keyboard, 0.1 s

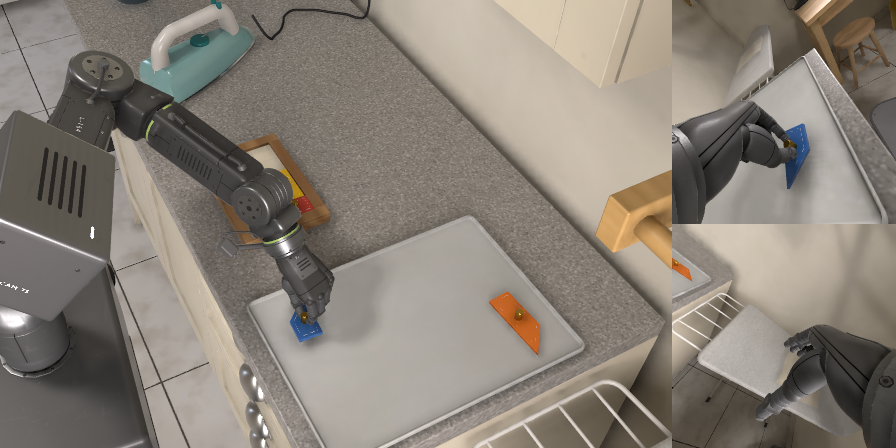R 221 753 261, 0 100 0, 93 0 37, 81, tips 13 -10 103, 18 89 104, 3 90 105, -11 90 102, -24 88 86. L -47 983 721, 0 100 0, -69 0 73, 1, tips 13 -30 105, 13 -51 105, 6 -37 58, -8 -34 53, -18 -33 47. Base. Camera 1937, 0 73 68, 100 0 0

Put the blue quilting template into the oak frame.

L> a5 r10 w21 q6 x1
